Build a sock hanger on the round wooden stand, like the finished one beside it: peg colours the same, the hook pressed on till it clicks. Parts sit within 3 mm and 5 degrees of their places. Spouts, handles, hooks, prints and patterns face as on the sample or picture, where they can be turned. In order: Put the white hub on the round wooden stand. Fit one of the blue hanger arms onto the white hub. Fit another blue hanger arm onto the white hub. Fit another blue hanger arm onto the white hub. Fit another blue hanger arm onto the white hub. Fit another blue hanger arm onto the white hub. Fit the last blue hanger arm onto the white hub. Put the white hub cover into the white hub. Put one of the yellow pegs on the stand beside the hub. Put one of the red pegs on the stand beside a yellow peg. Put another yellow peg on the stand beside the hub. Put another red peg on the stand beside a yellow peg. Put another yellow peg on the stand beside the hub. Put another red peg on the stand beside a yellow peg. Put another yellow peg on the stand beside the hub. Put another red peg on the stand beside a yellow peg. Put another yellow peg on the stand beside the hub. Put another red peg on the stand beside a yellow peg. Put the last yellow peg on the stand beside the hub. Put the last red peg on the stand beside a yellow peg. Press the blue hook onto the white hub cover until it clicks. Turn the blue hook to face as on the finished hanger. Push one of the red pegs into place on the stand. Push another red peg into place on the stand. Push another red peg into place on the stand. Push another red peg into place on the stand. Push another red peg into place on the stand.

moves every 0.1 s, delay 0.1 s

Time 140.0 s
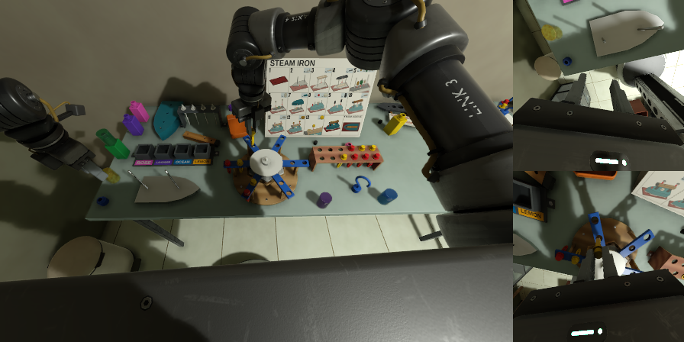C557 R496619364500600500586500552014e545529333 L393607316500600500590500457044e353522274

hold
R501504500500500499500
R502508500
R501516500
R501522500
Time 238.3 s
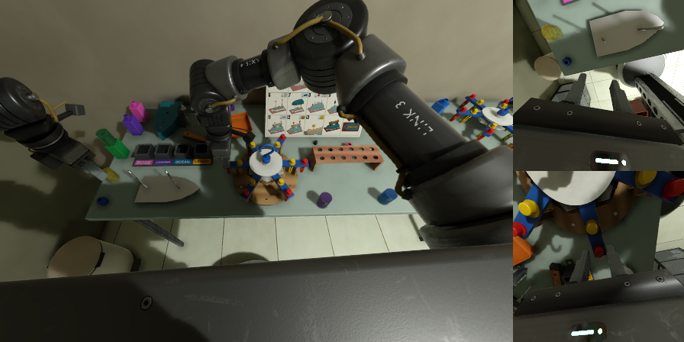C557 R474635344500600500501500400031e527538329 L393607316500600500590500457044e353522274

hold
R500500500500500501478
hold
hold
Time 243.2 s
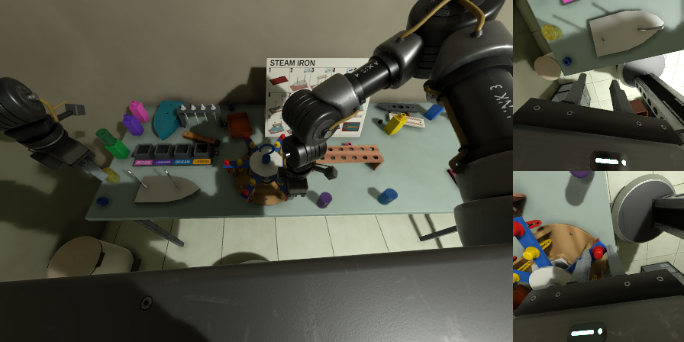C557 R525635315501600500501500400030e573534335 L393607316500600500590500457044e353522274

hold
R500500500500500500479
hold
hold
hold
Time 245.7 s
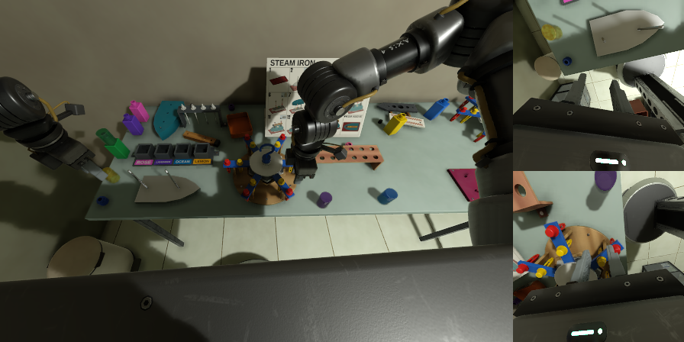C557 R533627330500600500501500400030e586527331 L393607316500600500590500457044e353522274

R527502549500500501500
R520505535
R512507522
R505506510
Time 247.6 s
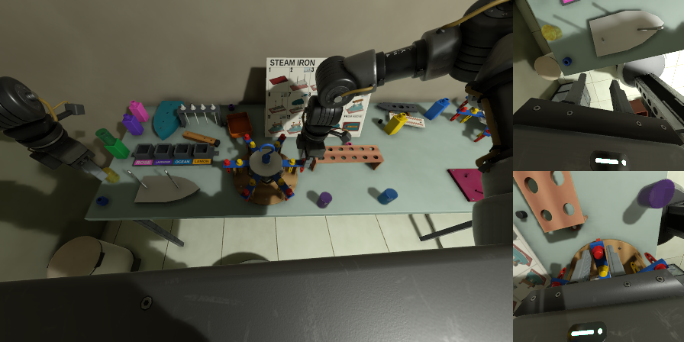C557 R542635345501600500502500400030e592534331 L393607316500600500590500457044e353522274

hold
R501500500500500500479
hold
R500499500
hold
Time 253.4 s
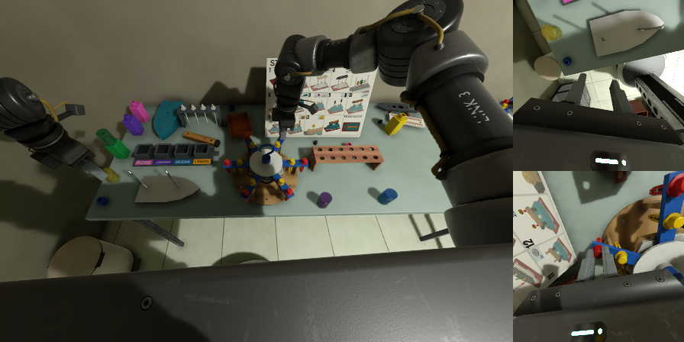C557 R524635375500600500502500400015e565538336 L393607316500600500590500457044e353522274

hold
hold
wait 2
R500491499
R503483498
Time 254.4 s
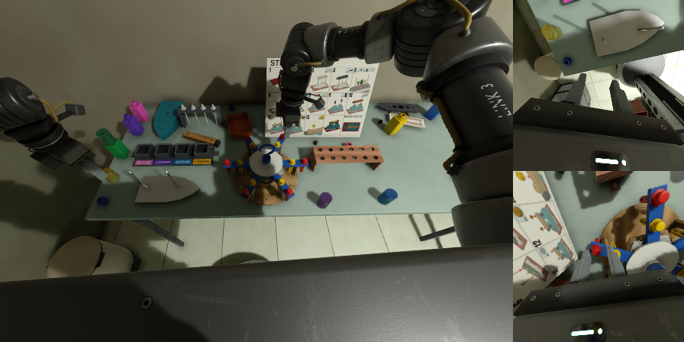C557 R532624370500600500502500400030e575529333 L393607316500600500590500457044e353522274

R552476466
R554477465
R553478464
R552478465e554482470
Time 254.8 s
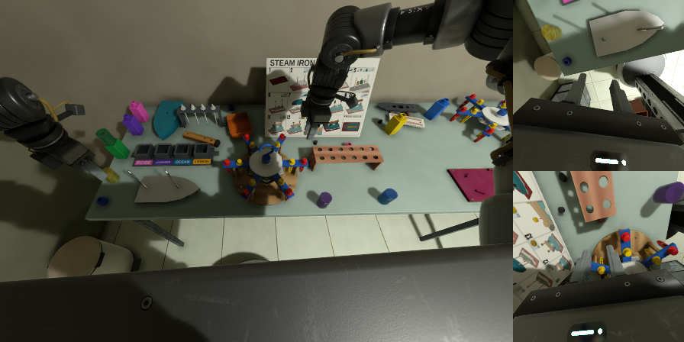C557 R551615356500600500501500400030e598522325 L393607316500600500590500457044e352522274

R548479468
R542482473
R531487480
R520492486
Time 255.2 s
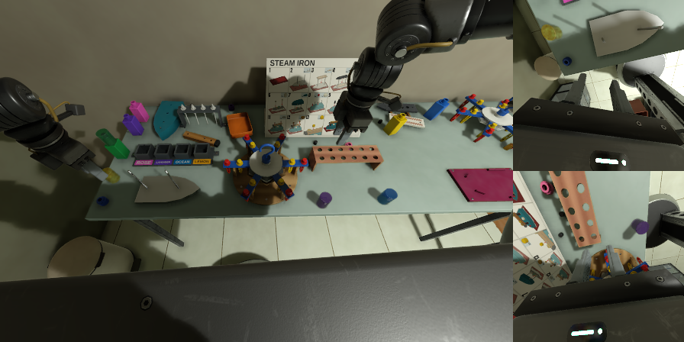C557 R566609347499600500501500400030e615517314 L393607316500600500590500457044e353522274

R510496493
hold
hold
hold
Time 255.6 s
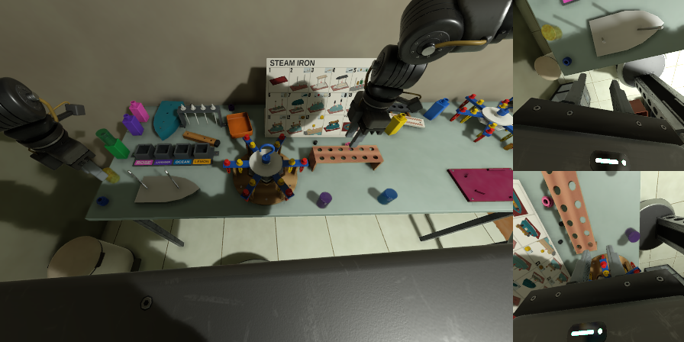C557 R570607344500600500502500400030e618517312 L393607316500600500590500457044e353522274

hold
hold
hold
hold
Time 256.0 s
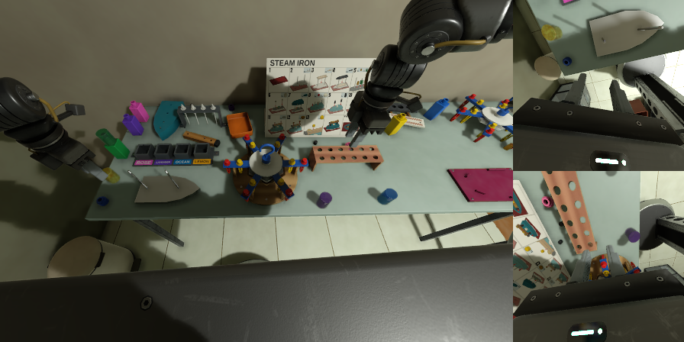C557 R570607344500600500501500400030e617517312 L393607316500600500590500457044e353522274

hold
hold
hold
hold
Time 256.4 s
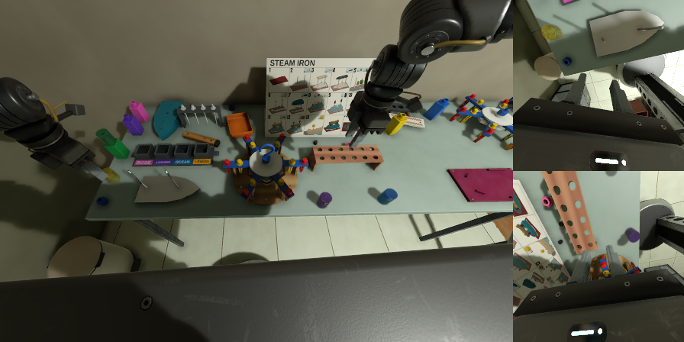C557 R570607344500600500501500400030e618517312 L393607316500600500590500457044e353522274

done
